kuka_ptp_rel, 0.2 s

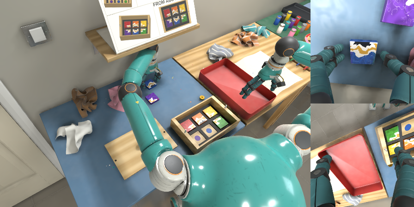R joints 153 99 -82 127 127 -104 -25, 351 -264 197, 0 0 -100, 0 100 0, 126, tips 0 -75 146, 12 74 147, -12 74 147. L joints 123 43 -80 52 -83 92 152, 676 145 22, 0 -1 -100, -44 90 0, 76, tips 0 47 146, 12 -46 147, -12 -46 147. Torso joints 310. Base. Camera -121 359 862, 60 -19 -78, -26 -97 3

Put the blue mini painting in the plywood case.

L: PTP_REL {A1 -0.12, A2 0.10, A3 -0.01, A4 0.21, A5 -0.03, A6 -0.12, A7 0.08}
L: GRIP(76.2)
